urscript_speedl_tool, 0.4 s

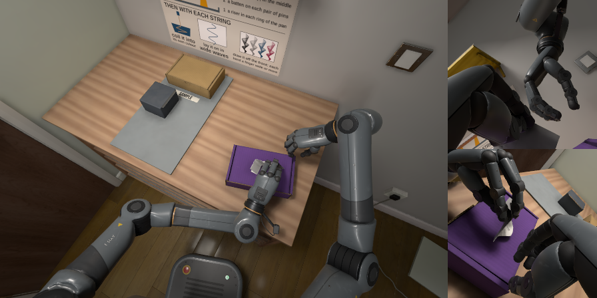R 234 654 307, -2 100 1, -98 -2 19, 19, tips 16 29 123, 25 65 125, 6 65 124, -14 65 121. L 157 650 258, 41 34 84, -15 94 -30, 0, tips 13 -46 121, 23 -43 122, 6 -54 126, -12 -44 119. Base. Camera 1636, -3 89 45, 100 3 0

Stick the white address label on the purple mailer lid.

speedl(in_tool([0.011, 0.008, -0.007, 0.01, -0.01, 0.00]), a=5) # right
rq_move(202) # right
set_thumb([0.000, 0.000, 0.000]) # right
set_index([0.000, 0.000, 0.000]) # right
set_middle([0.000, 0.000, 0.000]) # right
set_ring([0.000, 0.000, 0.000]) # right
speedl(in_tool([0.009, 0.036, -0.009, 0.02, 0.00, 0.00]), a=5) # left
rq_move(255) # left
set_thumb([-0.004, 0.029, 0.023]) # left
set_index([0.000, -0.017, 0.012]) # left
set_middle([0.000, -0.006, 0.005]) # left
set_ring([0.000, -0.001, 0.002]) # left
set_base([0.000, 0.000, 0.003])
